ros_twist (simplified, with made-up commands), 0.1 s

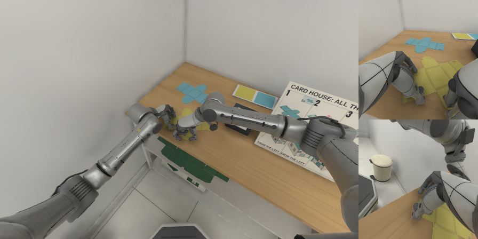R 529 -37 814, -14 0 -99, 8 100 -1, 17, tips 16 27 122, 17 74 124, 7 47 80, -11 44 71. L 646 13 807, -7 -54 -84, -100 9 2, 29, tips 15 -19 122, 16 -82 123, 7 -47 80, -11 -43 71. Base. Head -1 51. Camera 126 -2 1468, 63 -1 -78, -2 -100 0

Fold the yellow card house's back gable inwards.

right_twist: {linear: {x: 0.023, y: -0.021, z: -0.041}, angular: {x: 0.00, y: -0.01, z: 0.04}}
right_gripper: {position: 0.017}
right_thumb: {thumb_x: 0.000, thumb_y: 0.000, thumb_z: 0.000}
right_index: {index_x: 0.000, index_y: 0.000, index_z: 0.000}
right_middle: {middle_x: 0.000, middle_y: 0.000, middle_z: 0.000}
right_ring: {ring_x: 0.000, ring_y: 0.000, ring_z: 0.000}
left_twist: {linear: {x: 0.000, y: 0.000, z: 0.000}, angular: {x: 0.00, y: 0.00, z: 0.00}}
left_gripper: {position: 0.030}
left_thumb: {thumb_x: 0.000, thumb_y: 0.000, thumb_z: 0.000}
left_index: {index_x: 0.000, index_y: 0.000, index_z: 0.000}
left_middle: {middle_x: 0.000, middle_y: 0.000, middle_z: 0.000}
left_ring: {ring_x: 0.000, ring_y: 0.000, ring_z: 0.000}
cmd_vel: {linear: {x: 0.000, y: 0.000}, angular: {z: 0.00}}
head: {pan: 0.00, tilt: 0.00}
